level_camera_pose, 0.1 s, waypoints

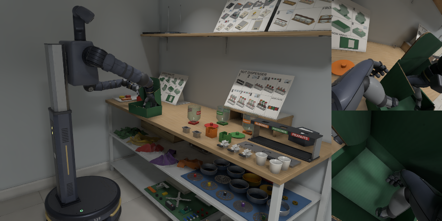R -140 537 1994, -32 88 -35, 58 47 66, 75, tips 15 2 124, 21 92 125, 4 92 125, -12 92 122, -28 94 108. L -176 436 2126, 42 47 -77, -88 0 -48, 72, tips 15 0 124, 21 -86 125, 4 -87 125, -12 -87 122, -28 -89 109. Base. Camera 1354, 1 26 97, 100 -2 0
R465634748468588465558547566075t500500500i500500500m500500500r500500500l500500500 L456609781542547423412500452072t500500500i500500500m500500500r500500500l500500500 B500500500

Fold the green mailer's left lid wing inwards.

R465638747467587463558549565086t500501500i503522495m499502500 L450609787542548423413499451072t500499500
